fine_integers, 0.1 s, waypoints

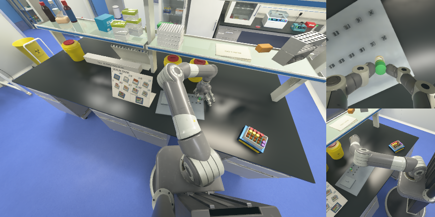R 624 -204 131, -3 -5 -100, -67 -74 6, 16, tips 0 -21 176, 30 115 165, 0 19 177, -30 113 167. Base. Camera 11 155 892, 55 -2 -83, -4 -100 0
62400,-20374,13071,28766,-11142,-222,1610,0,-2089,17553,3034,11506,16518,0,1851,17741,-3034,11281,16681,0,0,0

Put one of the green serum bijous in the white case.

57908,-24541,16360,28788,-11175,-272,209,0,-1156,17263,3034,10564,17092,0,560,17293,-3034,10928,17004,4,-3,-13
